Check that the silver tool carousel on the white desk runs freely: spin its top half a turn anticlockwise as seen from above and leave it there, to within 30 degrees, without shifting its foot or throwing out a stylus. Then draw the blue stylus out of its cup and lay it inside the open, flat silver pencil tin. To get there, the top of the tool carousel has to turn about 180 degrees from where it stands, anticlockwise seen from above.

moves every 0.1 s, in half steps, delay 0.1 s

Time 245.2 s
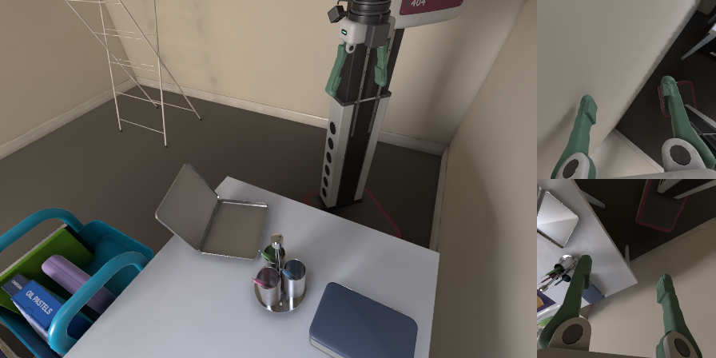C545 R541573381500600500596500527100e506474399 L678522415528588461406516469100e696482485

hold
R500506500e500506500 L500506500
R500520500e500520500 L500520500e500520500
R500534500e500534500 L500534500e500534500
R500540500e500540500 L500540500e500542500
R500538500e497540502 L500536500e498540501
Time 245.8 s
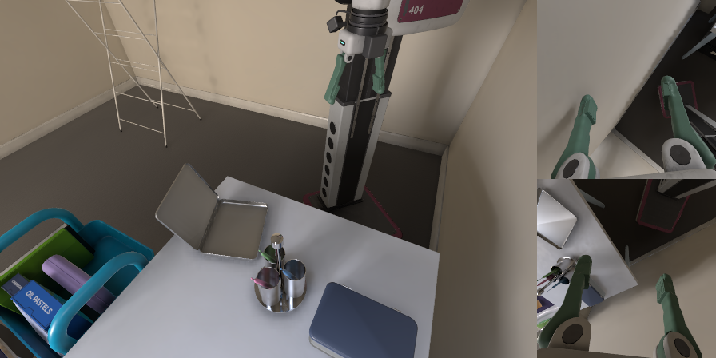C545 R541580381500600500596500527100e507480399 L678528415528588461406516469100e697489485

R500526500e497528502 L500524500e497526502
hold
hold
hold
R500500500
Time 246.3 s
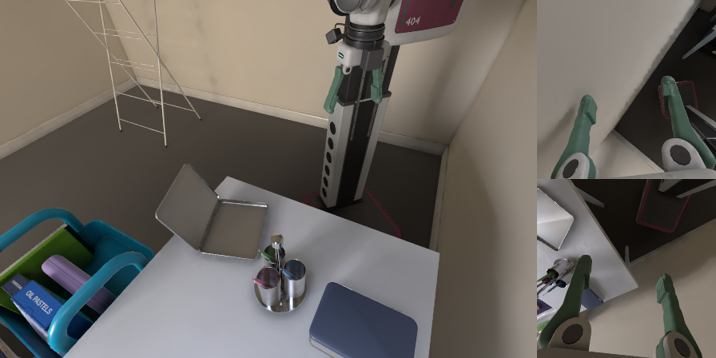C545 R541583381500600500596500527100e506484399 L678531416528588461406516469100e696492485

hold
R501500497
R498498489497504499500
R493492476492510498500
R489486455484518498500
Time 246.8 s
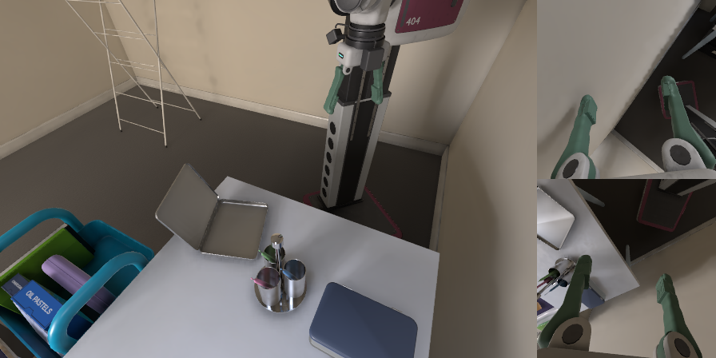C545 R541582378501600497597500524100e505484400 L678531415528588461406516469100e696492485

R481478433479528497500
R472468412473536496500
R462458398467546493500
R450446387463556491500
R438434380460568484500
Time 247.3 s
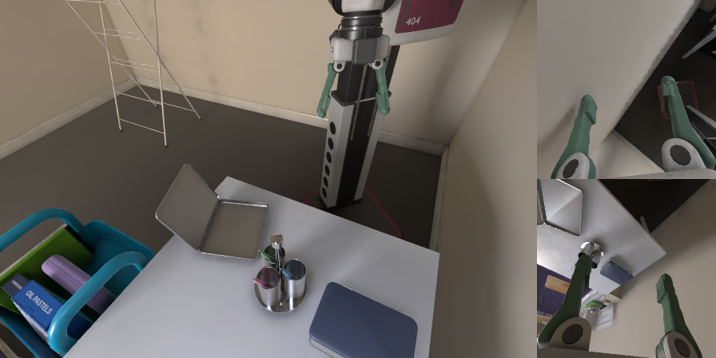C545 R532572353500596471599496485100e495490405 L678531415528588461406516469100e697492485

R423424378458578477500
R404420382457586471500
R389422392457596464500
R376432405460602455500e459574496
R370448421463606445500e464584486
